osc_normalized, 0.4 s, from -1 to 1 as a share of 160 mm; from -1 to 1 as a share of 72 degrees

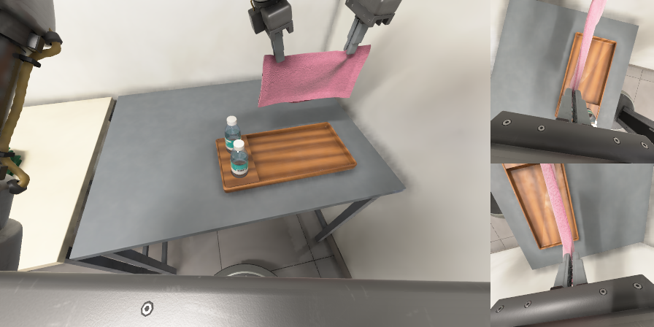R 657 -262 351, 12 -3 -99, 97 23 11, 4. L 614 -73 350, 17 -30 -94, -96 -26 -10, 4. Base. Camera 123 1 571, 58 1 -81, 2 -100 0

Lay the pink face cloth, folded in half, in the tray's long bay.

[0.044, 0.014, -0.233, 0.001, -0.003, 0.003, 1.00, 0.044, 0.012, -0.235, 0.005, -0.007, 0.006, 1.00, 0.000, 0.000, 0.000]
